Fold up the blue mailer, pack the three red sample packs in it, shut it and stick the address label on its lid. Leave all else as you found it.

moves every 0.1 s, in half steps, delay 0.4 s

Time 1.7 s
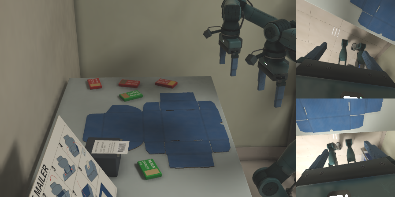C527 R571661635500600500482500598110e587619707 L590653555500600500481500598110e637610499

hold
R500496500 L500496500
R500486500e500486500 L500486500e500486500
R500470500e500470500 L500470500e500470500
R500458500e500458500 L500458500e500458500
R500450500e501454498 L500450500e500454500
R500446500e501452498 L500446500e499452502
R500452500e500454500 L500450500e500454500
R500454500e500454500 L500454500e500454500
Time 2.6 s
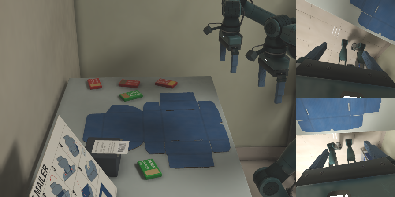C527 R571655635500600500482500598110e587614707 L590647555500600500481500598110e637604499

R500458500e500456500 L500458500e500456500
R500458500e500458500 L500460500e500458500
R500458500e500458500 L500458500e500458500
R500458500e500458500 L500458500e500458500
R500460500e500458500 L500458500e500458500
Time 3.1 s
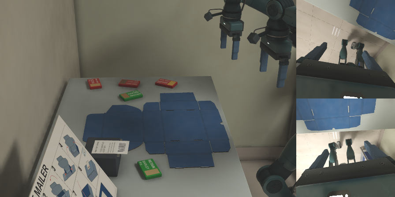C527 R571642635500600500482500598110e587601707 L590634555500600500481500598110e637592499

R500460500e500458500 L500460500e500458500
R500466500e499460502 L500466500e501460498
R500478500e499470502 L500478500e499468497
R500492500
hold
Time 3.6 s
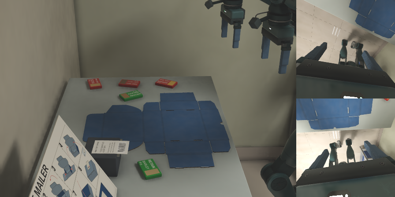C527 R571631635500600500482500598110e587590707 L590623555500600500481500598110e637581499

hold
hold
hold
L500498500 B502499498
B512496489
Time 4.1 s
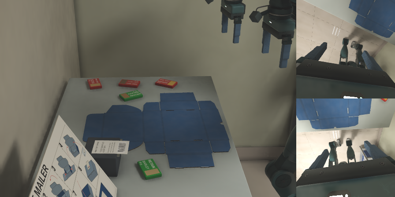C527 R571629635500600500482500598110e587587707 L590621555500600500481500598110e637577498

B526490475
B540484462
B546481456
B544482458
B533487467
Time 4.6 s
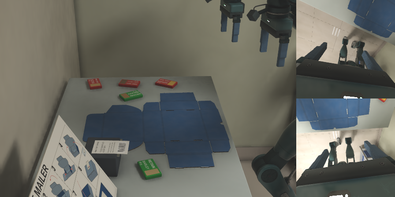C527 R568628639499600500485499599110e585587711 L584620558500600500484500599110e628577501

B517493483
hold
hold
hold
hold
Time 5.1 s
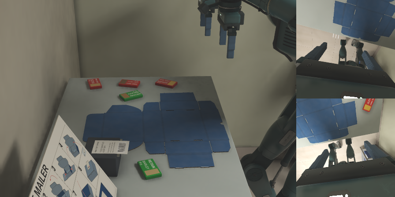C527 R550629658500600500498500600110e578587726 L556620575501600499497501600110e594577512

hold
hold
L513512554529472483460
L522520607558444465460
L520512624566430453460e483534494
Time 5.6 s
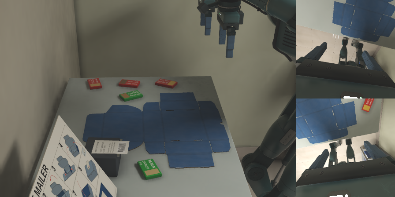C527 R551629657500600500498500600110e578587726 L557620575500600500496500600110e595577512

L512492618565426448460e488532494
L499474607558424442460e490530493
R505502491496504496460 L482464597554424438460e489530495
R521508446472526479460 L463458582550424433460e488530496
R538512398448552460460 L448454568547426430460e491528495
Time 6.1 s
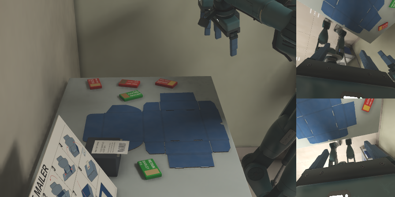C527 R551629657500600500498500600110e578587726 L561622598518588545449470580083e591583511

R542502378440568445460 L433452553546428427464e493524496
R534484380442572437460 L419456540542428425500
R516466389448574434460 L407464525541430424500
R498454398452574431460e494532504 L398474511542430422500
R478446410458574427460 L389484493540432422500
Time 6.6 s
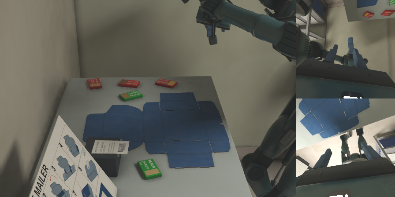C527 R557630640519593469531524592082e575592725 L551611618513547587402496517038e588590510

R463444423461572422464 L385496480540434422500
R445444436464570421500 L384510468540434422500
R429448450465568419500 L385524457540434422500
R413452465467568418500 L388538446540434422500
R400462476469566415500 L394554435539434423500
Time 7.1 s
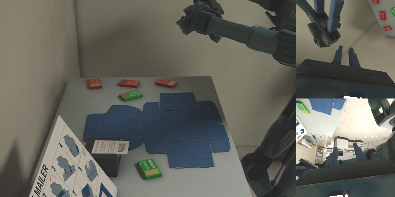C527 R556618615529553420591511540037e573601725 L524605619475516596429564471020e586594511

R390474491469564415500 L403568426540434426500
R385488502469564415500 L413578420540432426500
R379502517469564415500 L430590417539432428500
R380516529469564415500 L445594414537432431500e488496514
R380534542468564417500 L461604413536432433500
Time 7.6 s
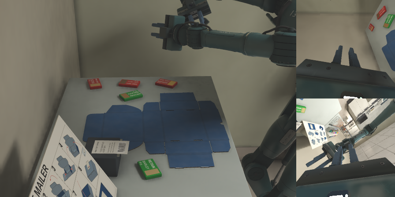C527 R533607606499515401582444491019e572606725 L496617604434518573506598482020e584595513

R384548551468564417500 L476610414536430433500
R394564563467564418500 L494616414533428434500
R404576570469564419500 L512616419531428435500e486506515
R419590576470564422500 L532616424529424434500e485506517
R432596580472566423500e492480480 L547614430527422433500e483514516
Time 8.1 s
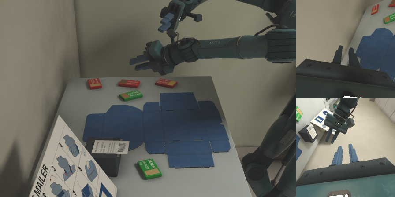C527 R502613613451508413508401486019e571603723 L483643582420548535559572536020e581595516

R451606583473568426500e491486482 L567610440525420432500e483522516
R469612583473568426500e490486479 L582604449521418432500e483528516
R490616582474570428500e490490479 L598592462517418430500e483526516
R507618584478572428500 L601578473514424433500e487528513
R527618579480574429500 L567544487508452457500e491518509
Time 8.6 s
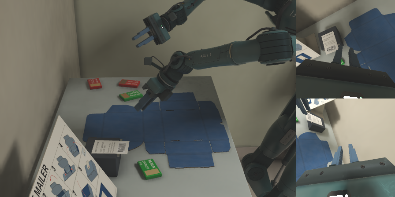C527 R482636633424536446444422528019e569598719 L492673562448585504542522588020e577598520

R545616574482574430500 L526514497
R567610567487576428500
R583600562490578427500
R601588553495580426500e490520484 L498500499
R606572543499574430500e489518481
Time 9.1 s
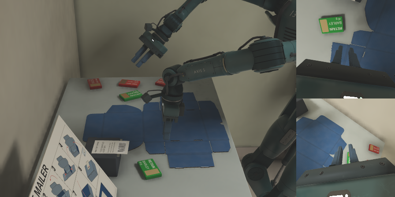C527 R484667654438576482445473579019e567599715 L511688556489599496496503600020e574603522

R571540523500546455500 L500500500500500500500
R528514507500518482500
hold
hold
hold
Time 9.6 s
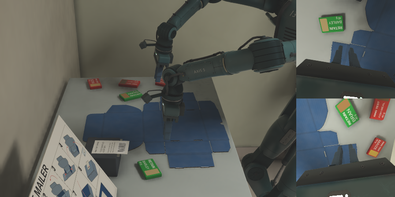C527 R507688666488599503495497600019e564605712 L511688556489599496497504600020e574604522

R500500500
R490522497 L492522498
R473558491501500503500 L480562495501500503500
R464582486500500504500 L472592493500500504500
R464582486499498506500 L474592494500500504500
R475566492 L484574496500500504500e485544526
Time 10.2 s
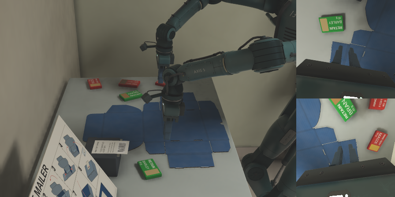C527 R507688666489599503497497600019e564606711 L510688556489599496497504600020e574605523

R489548495501500503500 L494554499e490528520
R496530498 L497532501
L500520500
hold
L500520500
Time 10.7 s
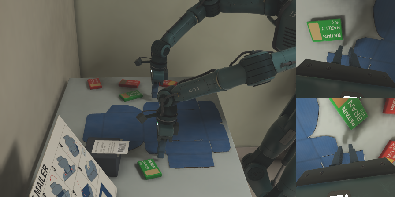C527 R499708663486599503497497600019e561619702 L505709555486599496497503600020e570617529

hold
R499506497 L500514504
R500502491 L498504513
R500498487 L499500520
R500498482500498500500 L498500521
R499496488 L500498513
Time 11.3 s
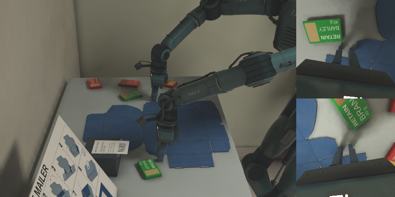C527 R500708663486599503497497600019e561620701 L505709555486599497497503600020e570617529

R501492489 L500492513
R501486489 L500486513
R501478489 L500478513
R501472485 L499472515
R502470483e498476499 L500468518
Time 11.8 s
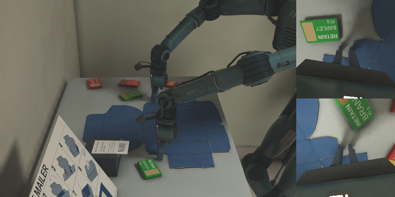C527 R499708661486599504497495600018e560619700 L505709557486599495496504600019e569617530

R501470480 L500468522
R501470476 L499468524
R502486487 L500486513
R500514509 L500514491
R501540521 L502540479
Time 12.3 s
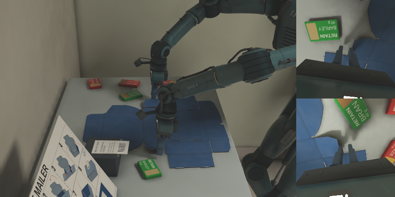C527 R500702660486599504496495600017e560615700 L505703558486599495496505600018e569613529

R501548516 L503546486
R501536503 L501536498e495516511
R499518493 L501518507
R500496487 L500496513
R501476480496500500500 L499476520504500500500
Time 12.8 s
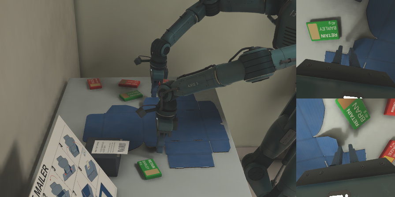C527 R500704661486599503496496600019e560618702 L505705557486599496497504600020e570616529

R502464474493500501500 L498462526
R501458467493500501500e498474499 L499456533506502501500
R502462456494498499500e496478489 L498462544507502499500
R502470447492498498500e494484481 L500470554509502500500
R503482437492498498500 L499482564507502499500
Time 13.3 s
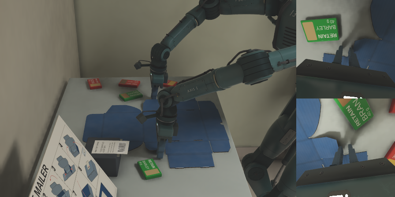C527 R499705660486599503497497600017e560617701 L505706558486599497496503600018e569614529

R502496425494498499500 L500496576507502499500
R501506427496500500500 L497506572505500498500e483504538
R504510430496500500500 L499512569506500501500e482508540
R504524439494500499500 L500524563506500501500
R504542448494498499500 L498536553504500500500
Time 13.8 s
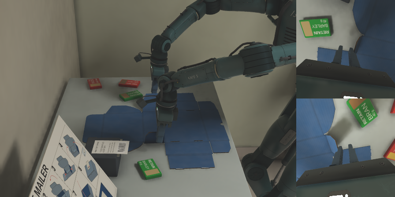C527 R500697647486599497496502600019e559614696 L504697571486599502496498600020e568611533

R499548462 L499542538504500500500
R499542475 L500540527
R500530487 L500528513
R500516496 L499516506
hold
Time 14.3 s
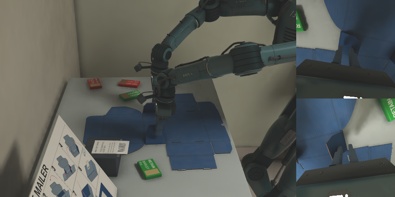C527 R501702633487599493496506600019e558620685 L504703585486599505496494600020e564616542

hold
R500474504500498504500 L502482474499498502500
R499444515501498507500e495450531 L505456446497496505500e515454447
R496438543506498505500e501444543 L504444421495498506500e521446441
R498458566508500502500e503460547 L507454416492500503500
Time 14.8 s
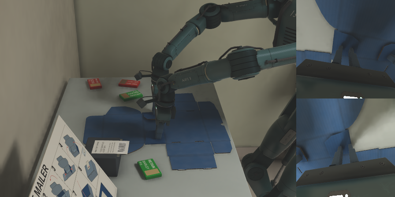C527 R501707631486599493496506600019e558623683 L504707587485599507496493600019e564618544

R496484583507500499500 L503476410491500500500
R502498584507500499500 L509494411491500500500
R540508563506500496500 L544508435494500495500
R579514538504500493500e515480555 L582514467496500491500e534502446
R601518526503500490500e517478551 L602518484496500489500e540502444
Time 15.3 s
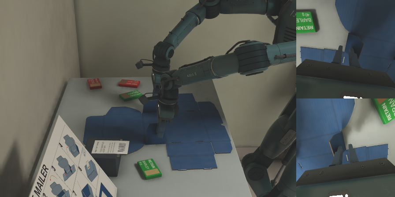C527 R500696641482598497495502600019e559613694 L505697571482598502495497600020e569609530

R602518525504500488500e519480548 L604518485498500490500
R602518525504502488500e519488543 L602518484498498490500e542506447
R603518523501502489500e518492540 L604518485498498490500e545514451
R603518523501500489500e521506547 L604520485497500487500e540512460
R601518522503500490500e523520548 L603518487499500488500e542514461
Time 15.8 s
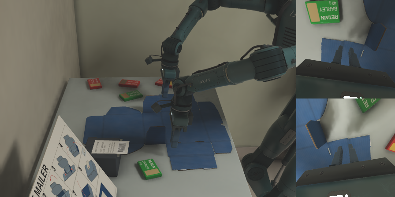C527 R516699654487599501494499600019e563608708 L522700559488599498495501600020e578608516

R592520522503500490500 L594520487498500490500e542520465
R577522517503500490500 L577524490497500492500e534524472
R545528509 L544530493e514520489
R514532503 L514532498e496514504
R500522500 L502520501501500498500
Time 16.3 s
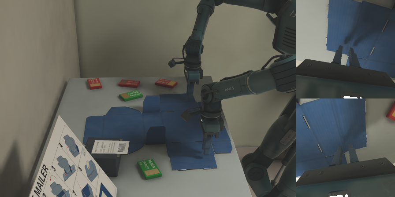C527 R543704660496600503495497600019e568610720 L549704556497600497495503600020e590612505

R500512500 L499510502
hold
hold
R497504501 L502504505
R496500500 L504500511
